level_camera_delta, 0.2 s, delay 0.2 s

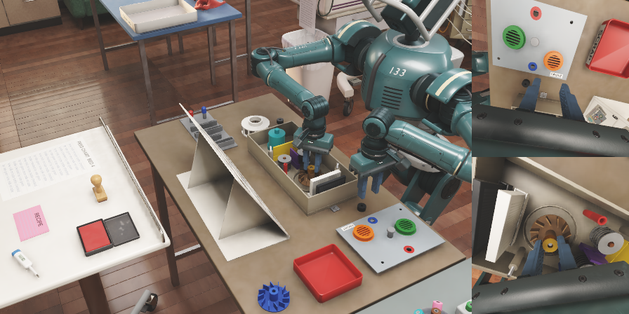R 196 935 1223, 0 100 -1, -89 0 45, 24. L 311 848 996, 0 100 0, -90 0 -45, 34. Base. Camera 1008, -2 59 81, 100 4 0

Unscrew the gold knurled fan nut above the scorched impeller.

R499501499500512500515 L500500500 B500500500
